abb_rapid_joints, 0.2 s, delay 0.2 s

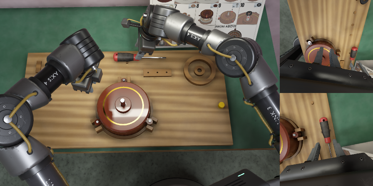R joints 104 -9 -129 45 -47 42 -94, 685 20 90, 7 28 -96, 97 -26 0, 42. L joints 123 23 -120 94 -72 29 37, 558 213 178, 0 0 -100, 86 -51 0, 21. Torso joints 696. Base. Camera 143 167 1088, 35 -10 -93, -27 -96 0
T_ROB_R: MoveAbsJ [104.2,-9.1,-129.4,45.1,-46.6,42.3,-94.0], vmax, fine, tool0;
T_ROB_R: g_MoveTo 42.0;
T_ROB_L: MoveAbsJ [122.6,22.6,-119.8,93.5,-71.8,28.8,37.1], vmax, fine, tool0;
T_ROB_L: g_MoveTo 21.1;
Set_torso [696.2];
Set_base [0.0,0.0,0.0];

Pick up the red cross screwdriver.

T_ROB_R: MoveAbsJ [100.1,-12.2,-132.3,39.3,-44.4,43.5,-94.1], vmax, fine, tool0;
Set_base [0.2,0.0,0.0];
